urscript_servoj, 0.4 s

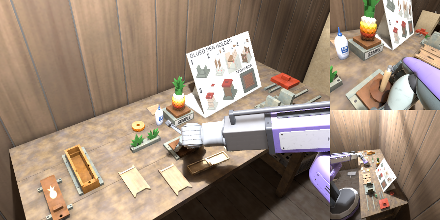R joints -58 71 92 -45 -71 136, 481 429 33, 33 26 -91, 59 -81 -1, 46, tips 15 2 122, 16 92 122, 6 35 84, -8 30 73, -18 31 65. Torso joints 697. Base. Camera -182 705 756, 75 -23 -62, -29 -96 -1
servoj([-1.0087, 1.2392, 0.092, -0.7938, -1.2355, 2.3680])
rq_move(129)
set_thumb([0.015, 0.002, 0.122])
set_index([0.016, 0.092, 0.122])
set_middle([0.006, 0.035, 0.084])
set_ring([-0.008, 0.030, 0.073])
set_little([-0.018, 0.031, 0.065])
set_torso([0.697])
set_base([0.000, 0.000, 0.0000])

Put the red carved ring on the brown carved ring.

servoj([-0.9965, 1.3008, 0.059, -0.7804, -1.2707, 2.3135])
rq_move(127)
set_thumb([0.015, 0.003, 0.122])
set_middle([0.006, 0.036, 0.086])
set_ring([-0.008, 0.031, 0.077])
set_little([-0.018, 0.033, 0.068])
